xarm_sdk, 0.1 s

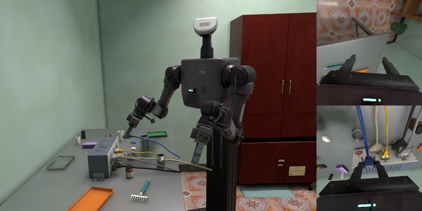R 430 -262 160, 40 -34 -85, 69 73 3, 40. L 494 279 195, 56 7 -83, 62 63 47, 81. Base. Camera 1142 810 566, -65 -73 -19, -74 67 -3
right.set_servo_cartesian([429.9, -261.5, 159.9, 178.1, 31.8, 135.7])
right.set_gripper_position(308)
left.set_servo_cartesian([493.8, 279.1, 194.9, 150.4, 17.9, 125.2])
left.set_gripper_position(626)
base.move(0.0, 0.0, 0.0)

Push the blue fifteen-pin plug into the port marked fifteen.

right.set_servo_cartesian([431.7, -259.7, 120.4, 179.7, 30.0, 136.5])
right.set_gripper_position(232)
left.set_servo_cartesian([494.2, 278.8, 194.9, 150.4, 17.9, 125.2])
base.move(0.1, -0.1, 0.0)
